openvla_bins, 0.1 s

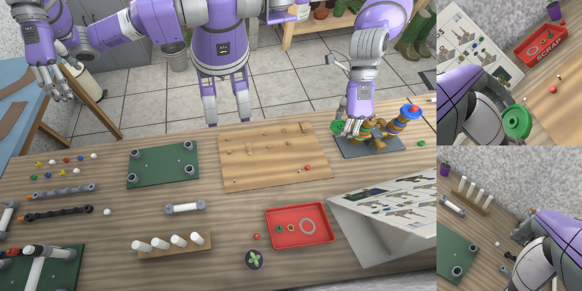R -391 -175 559, 10 52 85, 14 84 -53, 96, tips 15 -12 123, 21 106 124, 4 106 125, -13 107 122. L 373 -62 632, 9 53 84, 5 -85 53, 47, tips 15 -16 124, 24 -78 125, 6 -77 125, -10 -42 56. Base. Camera 663, -9 -52 -85

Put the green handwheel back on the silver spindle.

128 128 128 128 128 128 255 128 128 128 128 128 128 128 128 128 128 128 128 138 119 116 128 128 128 85 128 128 128 128 128 128 128 128 128 128 128 128 128 128 128
